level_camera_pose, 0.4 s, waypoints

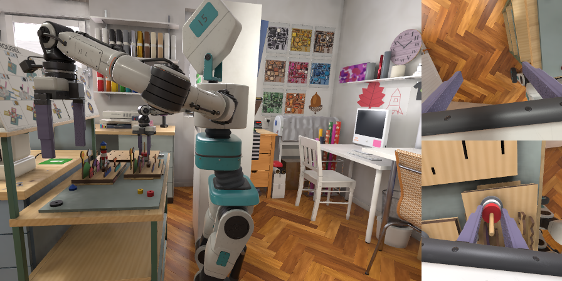R -391 328 1370, 0 100 0, 99 0 -11, 38. L -360 127 572, 0 100 0, -4 0 100, 128. Base. Camera 416, 1 17 99, 100 -4 0
R402582593500600500599500489038 L410532393500600500496500600128 B500500500

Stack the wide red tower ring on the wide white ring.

R402583592500600500599500489048
